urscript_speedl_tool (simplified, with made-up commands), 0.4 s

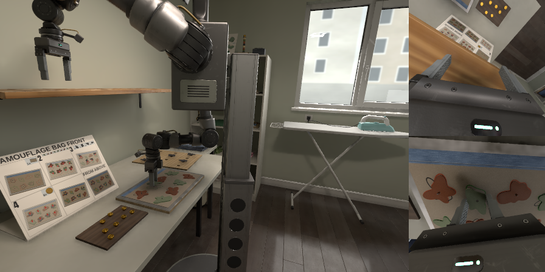R -243 476 993, 0 100 0, 9 0 100, 42. L -522 -16 790, 0 100 0, -2 0 -100, 110. Base. Camera 524, 1 23 97, 100 -2 0

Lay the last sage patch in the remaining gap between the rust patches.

right: speedl(in_tool([0.001, 0.001, 0.033, -0.01, 0.00, 0.01]), a=5)
right: rq_move(123)
left: speedl(in_tool([0.000, 0.000, 0.000, 0.00, 0.00, 0.00]), a=5)
left: rq_move(0)
set_base([0.000, 0.000, 0.000])
